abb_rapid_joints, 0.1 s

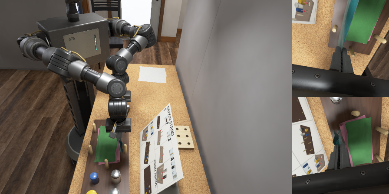R joints 103 -2 -132 50 -63 37 3, 669 -124 205, 0 0 -100, -60 -80 0, 2. L joints 104 -3 -110 88 -70 15 143, 507 -4 205, 0 0 -100, -60 -80 0, 2. Torso joints 794. Base. Camera 1128 -414 934, -55 53 -65, 65 75 6
T_ROB_R: MoveAbsJ [102.7,-2.3,-132.1,49.6,-63.4,36.7,3.0], vmax, fine, tool0;
T_ROB_R: g_MoveTo 2.3;
T_ROB_L: MoveAbsJ [103.9,-2.6,-110.3,87.7,-69.6,14.7,143.2], vmax, fine, tool0;
T_ROB_L: g_MoveTo 2.1;
Set_torso [793.6];
Set_base [0.0,0.0,0.0];

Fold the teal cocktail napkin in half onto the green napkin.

T_ROB_R: MoveAbsJ [99.7,-2.5,-130.9,47.5,-63.6,34.3,1.9], vmax, fine, tool0;
T_ROB_R: g_MoveTo 5.2;
T_ROB_L: MoveAbsJ [101.8,-3.0,-112.1,86.9,-67.9,12.9,142.9], vmax, fine, tool0;
T_ROB_L: g_MoveTo 0.0;
